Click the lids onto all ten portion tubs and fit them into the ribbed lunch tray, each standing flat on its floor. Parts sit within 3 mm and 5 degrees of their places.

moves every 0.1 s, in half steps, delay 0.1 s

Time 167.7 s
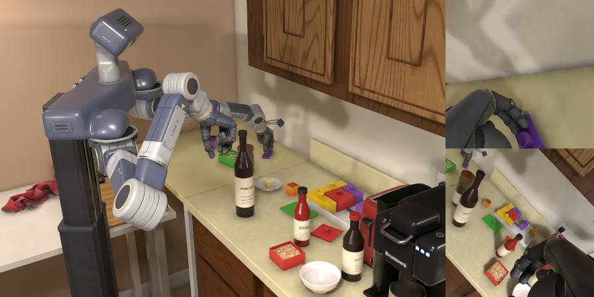C523 R495641571500600500573500569022t515529624i524565625m506566625r490540566l479539559e454638496 L543738794500600500464500407026t515473625i524433626m506433626r490460566l479461559e466662734

Lt500494500i500506500m500506500
Lt500495500i500506500m500506500
Lt500498499i499502499m500501499
Lt501493497i499503498m500502498
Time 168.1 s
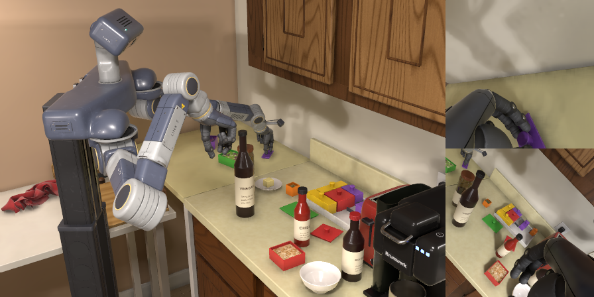C523 R495641571500600500573500569022t515529624i524565625m506566625r490540566l479539559e454638496 L543738794500600500464500407014t515468625i524439626m506439626r490460566l479461559e466661734

Lt501489496i499505498m500504498r500500497l501499498
L497496498t502486496i499507498m500505498
L497488498t501488497r500500497l501500497
L494478501m500505498r500500497l500500498
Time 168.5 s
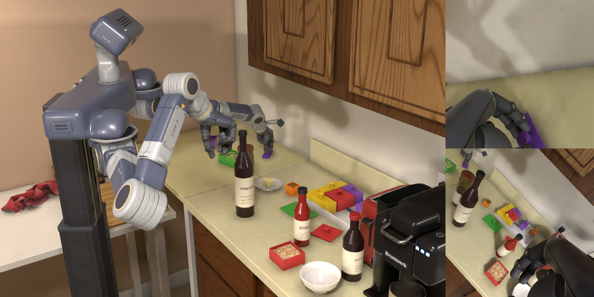C523 R495641571500600500573500569022t515529624i524565625m506566625r490540566l479539559e454638496 L543738794500600500464500407013t515467624i524439626m506439625r490460564l479460558e466661735

L483470509l500500498
L465466518498498499500r500500497l500500498e467478523
L439468536498496499500e452480529
L422472548500494500500t501488496r500499497l501499498e443484527
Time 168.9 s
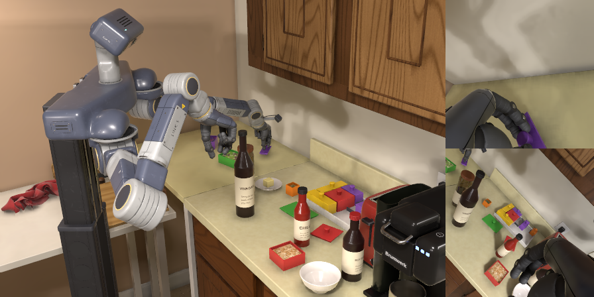C523 R495641571500600500573500569022t515529624i524565625m506566625r490540566l479539559e454638496 L539732796500600500465500406012t515467625i524439626m506439625r490460561l479460555e461658738

L414474552500494500500
L412478551498494499500r500499498l500499498
L411480549497494500500
L412480548499494502500
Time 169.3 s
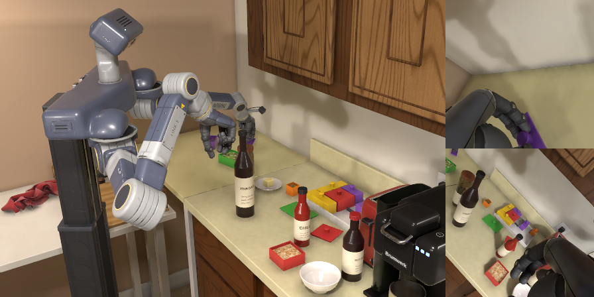C523 R494641571500600500573500569022t515529624i524565625m506566625r490540566l479539559e454638496 L521727807501600500469500405012t515467624i524439626m506439625r490459558l479459553e446656743

L412480548500494500500r500499498l500499499e448488508
L409480545500494500500
L407480544499492502500
L410480541499492502500
